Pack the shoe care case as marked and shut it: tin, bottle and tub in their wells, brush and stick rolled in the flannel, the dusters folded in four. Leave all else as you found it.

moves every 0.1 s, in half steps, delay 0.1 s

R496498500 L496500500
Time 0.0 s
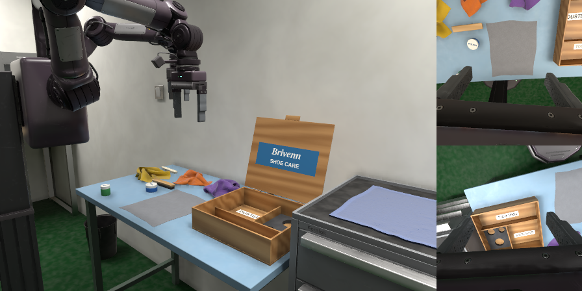C512 R480526467500600500438500578110e418450423 L459519574500600500562500422110e380451576

L487506505
L476516514500500500496
R496498502 L464532523
L452546530500500500493
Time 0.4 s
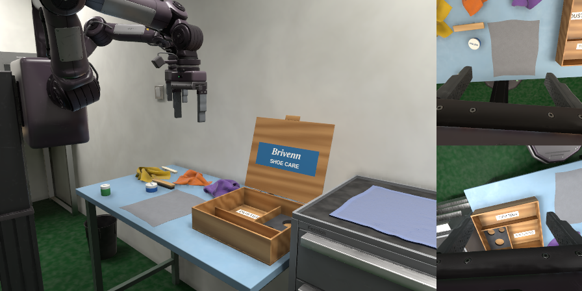C512 R480526467500600500438500578110e418450423 L457522576500600500562500422110e379450580

L444554533
L441560535499500498490
L441566535e466518566
L444570533500500500497e471520555
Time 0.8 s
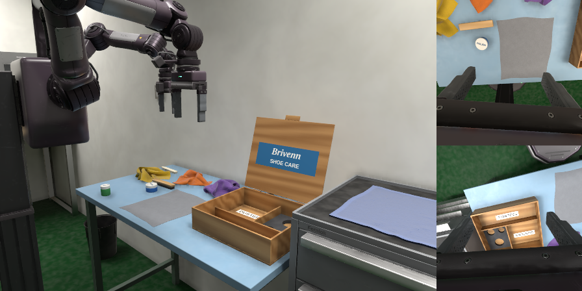C512 R480526468500600500438500578110e418450423 L445535584501600500562500422100e371453597

L448570532e477526550
L449574529500500500496e479534549
L454578530e483542548
L457580528500500500497e488554550
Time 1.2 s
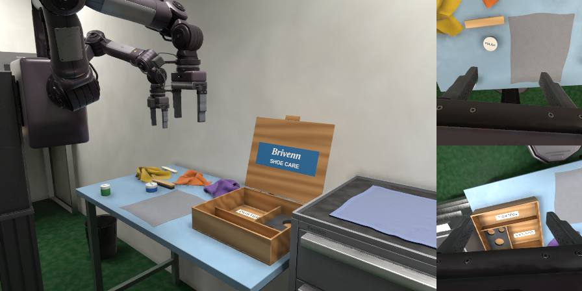C512 R480526467500600500438500578110e418450423 L434551591500600500562500422093e364459609

L460582525e494558548
L464584523500500500496e496556538
L469586519e498558533
L472586516500500500496e499572535
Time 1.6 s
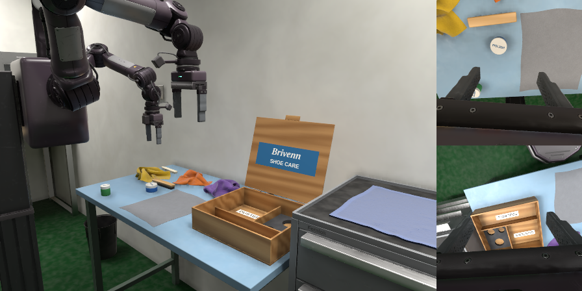C512 R480526467500600500438500578110e418450423 L426571596500600500562500422086e361471620

L474588515
L478590515500500500497e504564520
L482584514e504564516
L487574510e505558511
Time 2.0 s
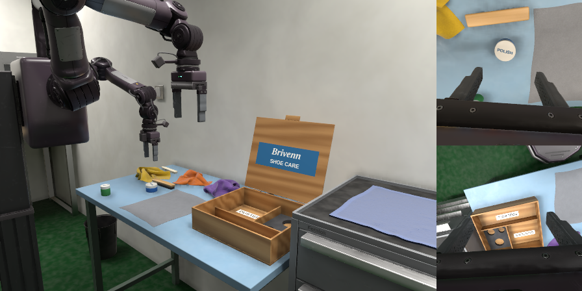C512 R480526467500600500438500578110e418450423 L421593600500600500562500421079e361489627

L489558505e505550507
L493542503e505530502
L494524502e504516500
hold
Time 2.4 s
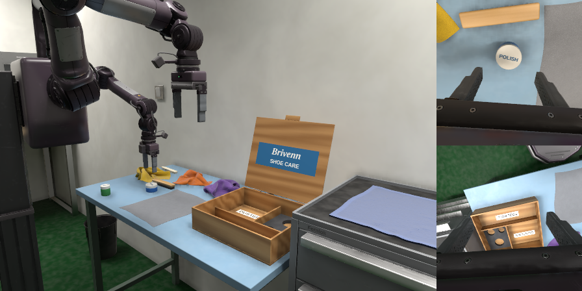C512 R480526467500600500438500578110e418450423 L420603601500600500562500421079e362496628

L498500501
hold
hold
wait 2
L496496500
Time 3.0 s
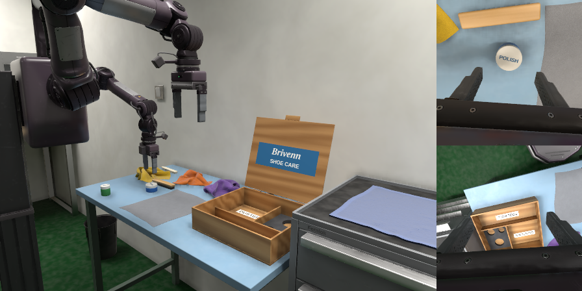C512 R480526467500600500438500578110e418450423 L420603601500600500562500422079e362496628

hold
hold
L496502502500500500497
L498512501
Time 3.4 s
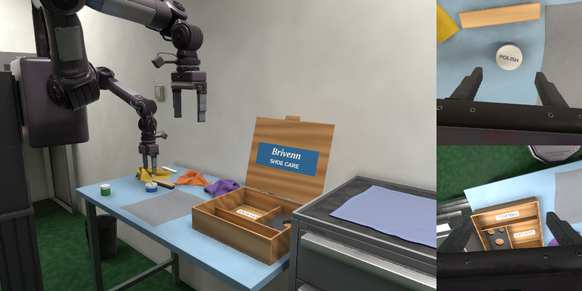C512 R480526467500600500438500578110e418450423 L420603601500600500562500421079e362496628

L499526503e504528500
L502544504499498498497e500550504
L500560504499498498493e504558500
L499566503
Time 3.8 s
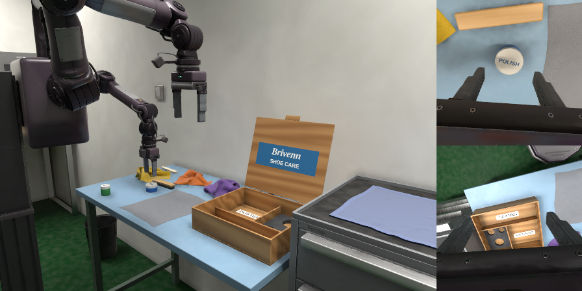C512 R480526467500600500438500578110e418450423 L420611601500600500563500422069e362505628

L497562499
L497546499e510538492
L497528499
L498512501
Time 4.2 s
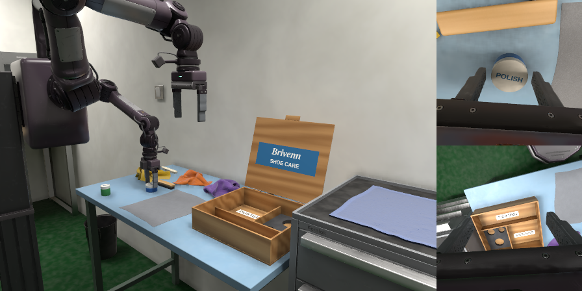C512 R480526467500600500438500578110e418450423 L420622601500600500562500422069e364512627

hold
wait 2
L498498501500500500471
hold
hold
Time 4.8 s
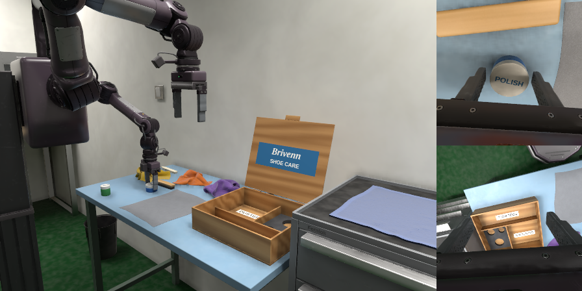C512 R480526467500600500438500578110e418450423 L420624601500600500563500422069e364513627

hold
hold
hold
hold
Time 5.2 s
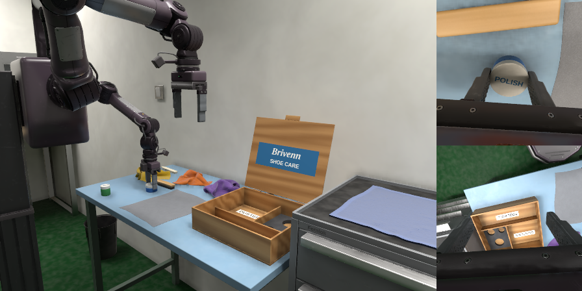C512 R480526467500600500438500578110e418450423 L420624601500600500563500422053e364513627

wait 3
L497484499
L497466499
L498444501
L496428502
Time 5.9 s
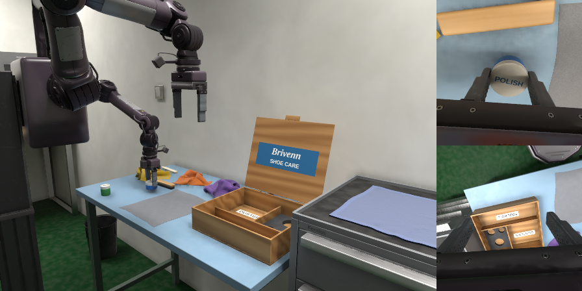C512 R480526467500600500438500578110e418450423 L420617601500600500562500422053e362510628

L496420500e489456509
L496420500e491454504
L498420501
L498424501
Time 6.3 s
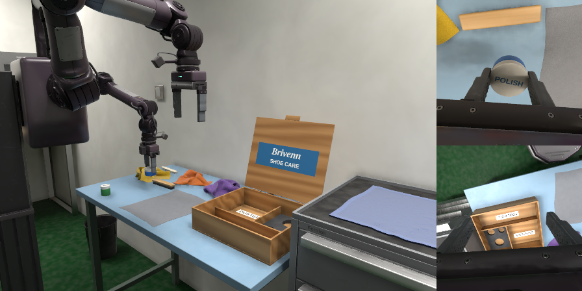C512 R480526467500600500438500578110e418450423 L420599601501600500563500422053e359500630

L497444499
L498466501
L498484501500502500500
L496494502
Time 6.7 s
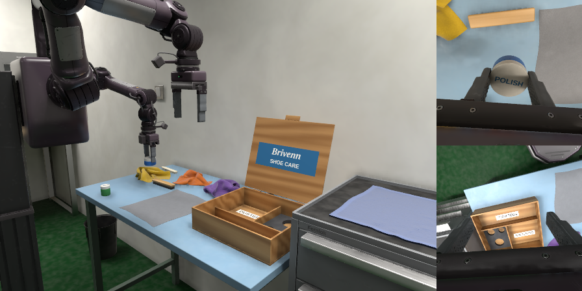C512 R480526467500600500438500578110e418450423 L420591601500600500562500422053e357497630

hold
hold
hold
B502496497
B506488493
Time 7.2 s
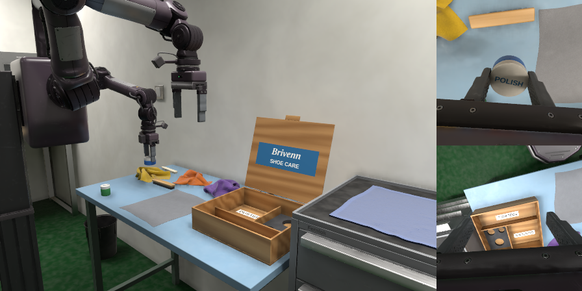C512 R480526467500600500438500578110e418450423 L420591601500600500562500421053e357496630

B511479487
B516471482
B520463478
B522457474
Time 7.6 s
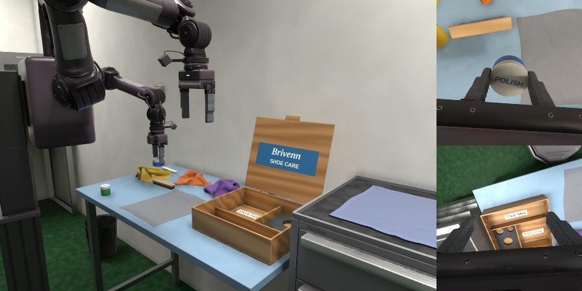C512 R491525455500600500442500581110e427450414 L438591592500600500557499418053e377496624

B524451471
B527447468
B528444466
B529442464
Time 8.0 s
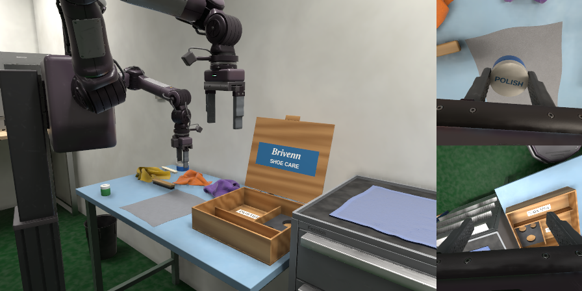C512 R506525433500600500449500586110e437450401 L465591575500600500550500414053e402496614

B529441465
B530441465
B528444466
B527447467
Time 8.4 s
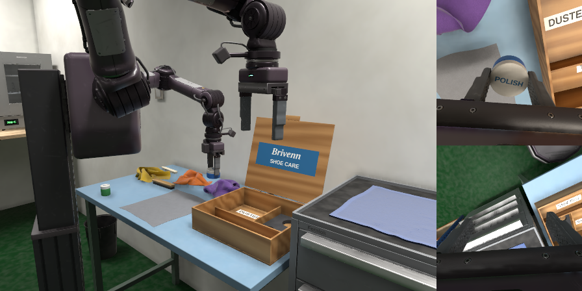C512 R526526399500600500460500592110e454450373 L503591545500600500539500408053e449496589

B525452470
L494498502 B522457474
B518463478
B515470482
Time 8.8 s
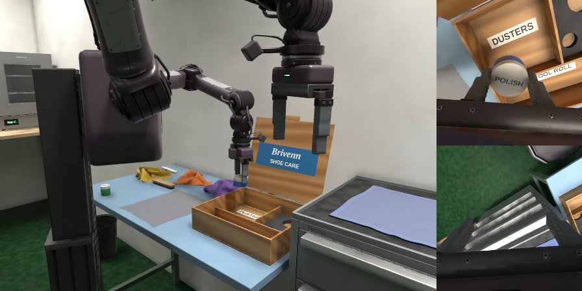C512 R536526376500600500468500595110e462450356 L526591522500600500532500405053e475496571

B512479487
B507487492
hold
hold
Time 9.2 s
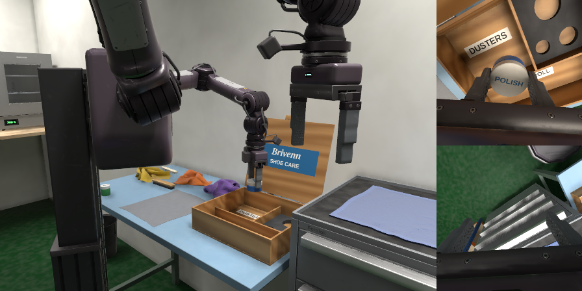C512 R540526367500600500471500596110e465450350 L533591514500600500529500404053e484496565

hold
hold
hold
hold
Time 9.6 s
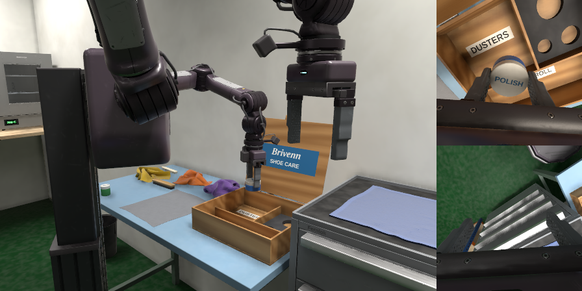C512 R538525369500600500470500596110e465450350 L532591515500600500529500404053e484496565

hold
hold
hold
hold
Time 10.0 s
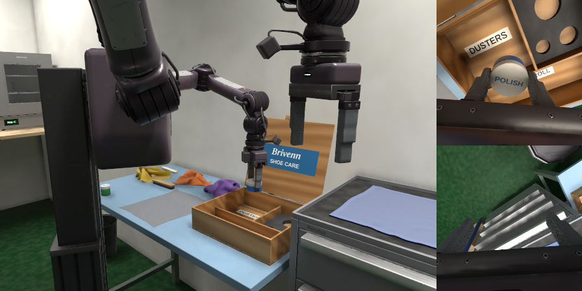C512 R539526368500600500471500596110e465450350 L532591514500600500529500404053e484496564

L511500495500498500500
L530502488
L544506482500496500500
L556510477500494500500
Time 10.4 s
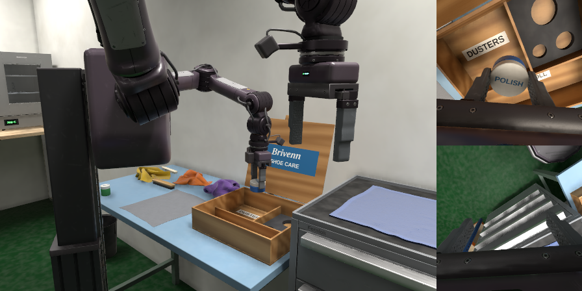C512 R539526368500600500471500596110e465450350 L538592512500600500531500405053e488497560

L561516475500492500500
L564524476499492498500
L561536480499492498500
L558542483501490497500
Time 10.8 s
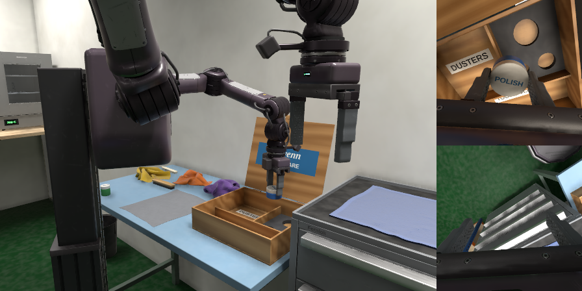C512 R539526368500600500471500596110e465450350 L551596507499600500536500407053e495500552

L549552487e534530441
L537560491500496500500e526534442
L527560498
L517554500499500498500
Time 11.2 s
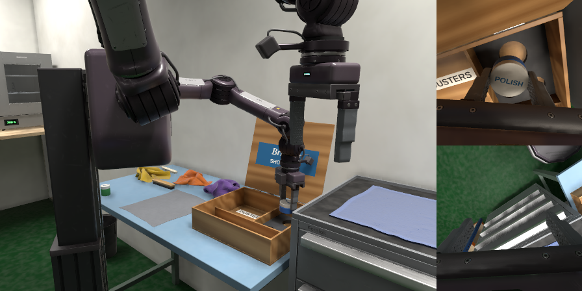C512 R539526368500600500471500596110e465450350 L562611505499600500540500408053e503510537

L509542501
L503528501
L499514503
hold
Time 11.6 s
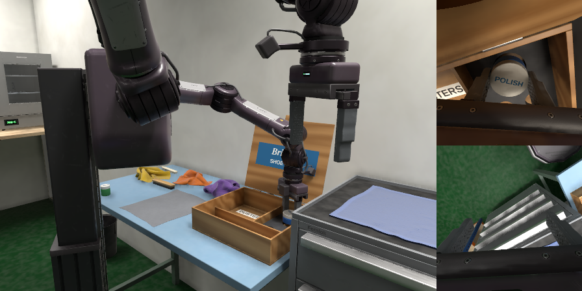C512 R539526368500600500470500596110e465450350 L564618505500600500540500408053e504514533

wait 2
L496500502
L498502501
L498504501
L498506501
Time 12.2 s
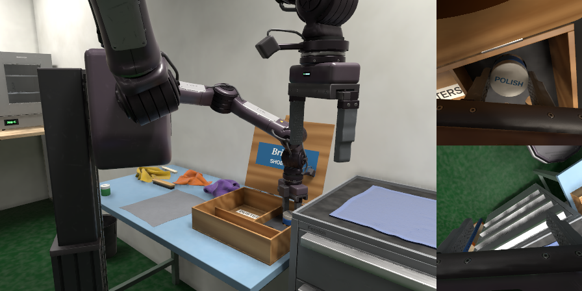C512 R539526368500600500471500596110e465450350 L564618505500600500540500408053e504515533

L498510501
L496510500
L496508502
L498508501
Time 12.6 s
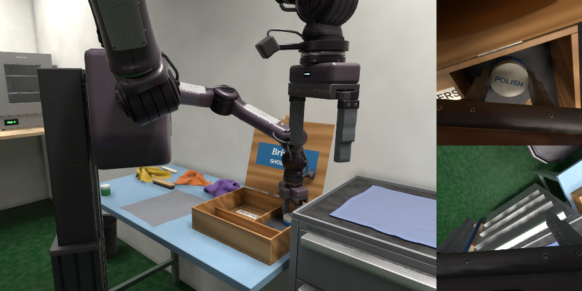C512 R539526368500600500471500596110e465450350 L564621504500600500540500408053e504517532

L498508501
L496508500
L496506502
L496506502
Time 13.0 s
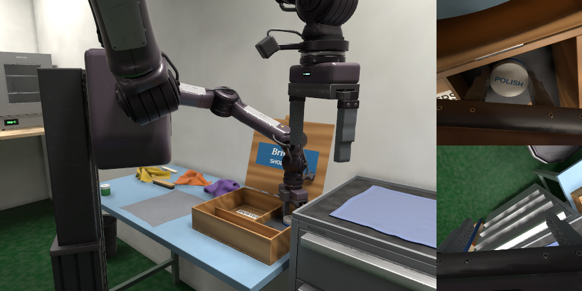C512 R539526368500600500471500596110e465450350 L565622505500600500540500408053e504518531

L498498501
L496498502
hold
L496498502
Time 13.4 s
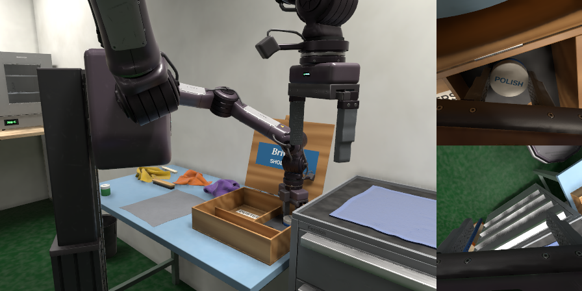C512 R539526368500600500471500596110e465450350 L565622505500600500540500408053e504518531

hold
hold
L496498502500500500515
hold
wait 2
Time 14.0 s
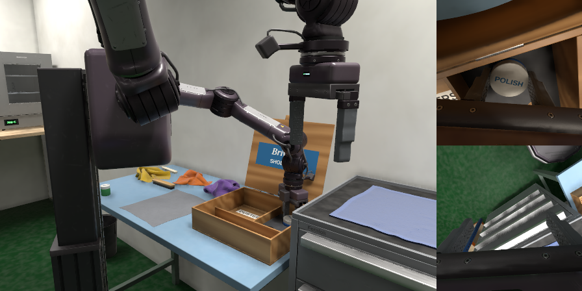C512 R539526368500600500471500596110e465450350 L565622505500600500540500408053e504518531

hold
hold
hold
hold
L496480500
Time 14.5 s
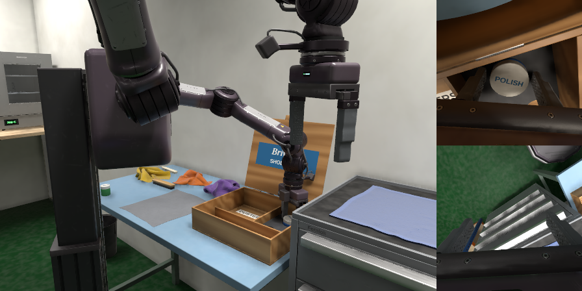C512 R539526368500600500471500596110e465450350 L565622505500600500540500408068e504518531

L496458500
L494438502501502497500
L484428504501504497500
L460430508501506497500
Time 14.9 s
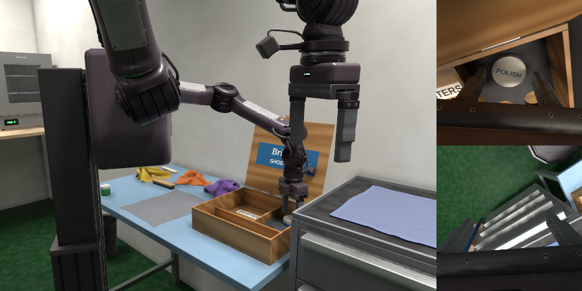C512 R539526368500600500471500596110e465450350 L564614504501600500539500408068e504513535

L435440516502510495497e468456571
L424452531501512493500e455460581
L422462542501512491500e446468580
L426472556502514488500
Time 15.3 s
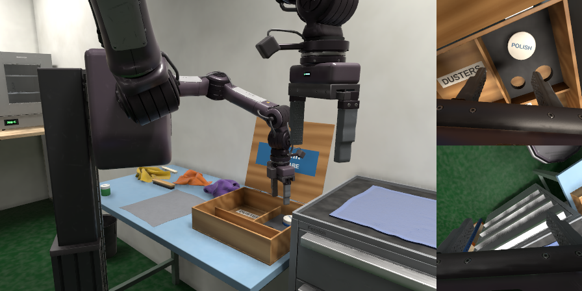C512 R539526368500600500471500596110e465450350 L553601508505600502533500406068e496503551

L433476564505516485500
L434480566504516483497
L434482566502514484500
L435484568502514484500e393492565
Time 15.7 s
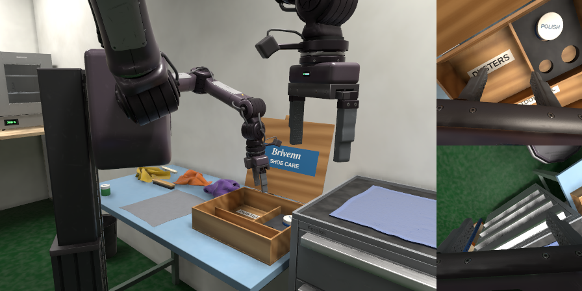C512 R539526368500600500470500596110e465450350 L536595523519598503520499402064e473499573

L435486568502516484500e384496556
L435488569504516483500
L435490569503516481497
L442494571503518480500
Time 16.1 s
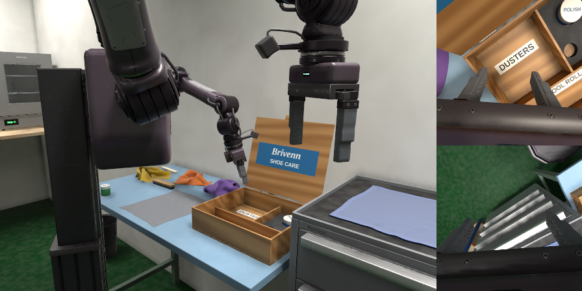C512 R539526368500600500470500596110e465450350 L523592536530595502510499400064e452499582

L451498576500518478500
L470500586500518478500
L487502591501518480500
L507504592499518481500
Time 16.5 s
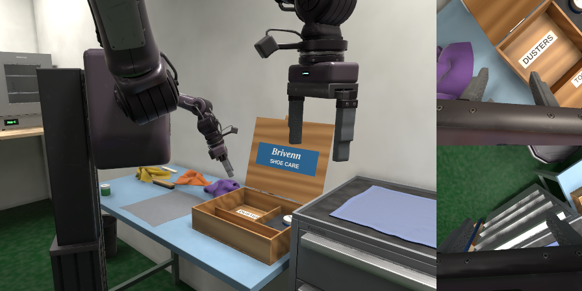C512 R539525368500600500471500596110e465450350 L513592556546588497494499400061e411507581

L523506590499516481500
L541510580499514481500
L556512568499514481500
L561516549498512486500
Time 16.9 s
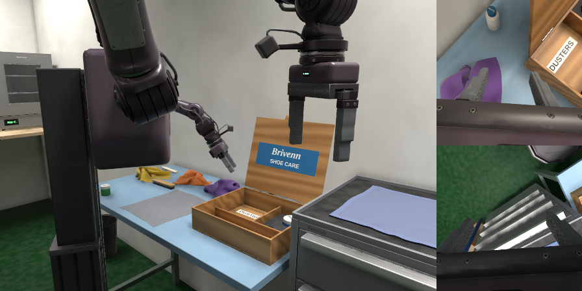C512 R539526368500600500471500596110e465450350 L520594575558581489482500402061e412507581

L558518532499506492500
L548514517500504494500
L533506508
L514502503
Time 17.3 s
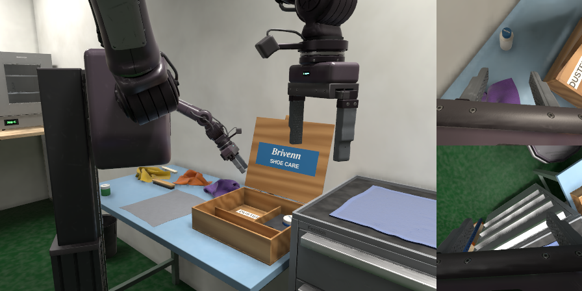C512 R539526368500600500470500596110e465450350 L532598582562577485477500403061e424506584

hold
hold
L499498498
L501500497500500500497
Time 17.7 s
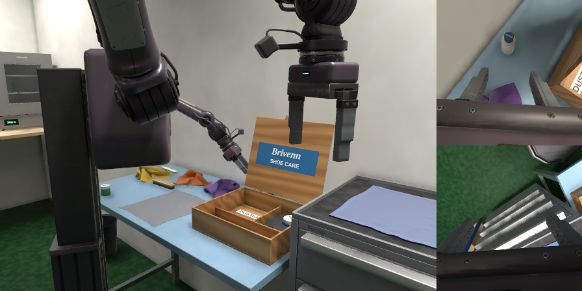C512 R539526368500600500470500596110e465450350 L533598582562577485477500403061e424506584

L512504497
L524508495
L537516491
L547524489499500498497
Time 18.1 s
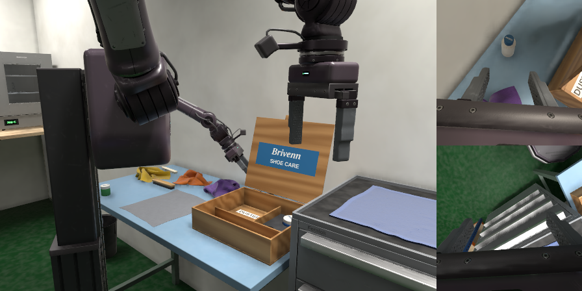C512 R539526368500600500471500596110e465450350 L537599582562577485477500403058e431507584

L556530488
L556536488e579510494
L553540487
L549542489502500499497
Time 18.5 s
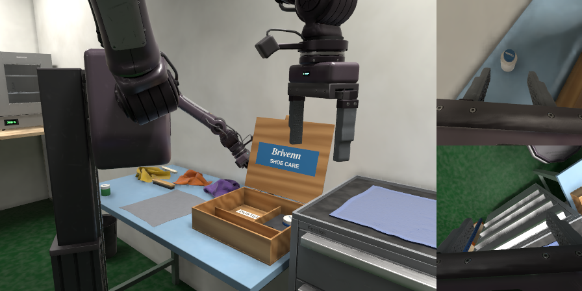C512 R539526368500600500471500596110e465450350 L550607579563576484476500403055e447509583

L540542488
L532536489
L520530492
L513520495
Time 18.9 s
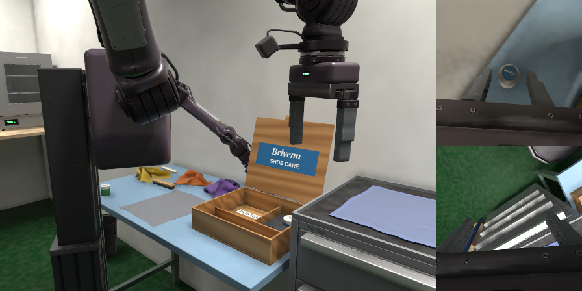C512 R539526368500600500470500596110e465450350 L559616577563576485476500403052e457515580

L506508498
hold
L498498501
hold
L499498498500500500494
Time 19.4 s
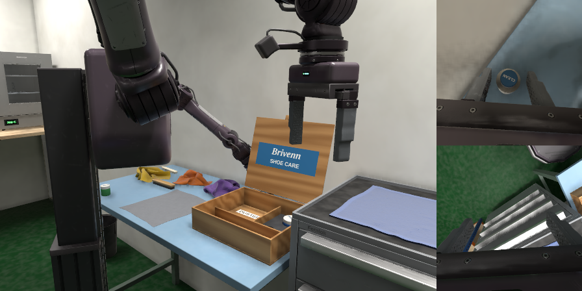C512 R539526368500600500471500596110e465450350 L560619577563576485476500403052e458516579

L499498498
hold
L498498501500500500494
L498498501500500500494
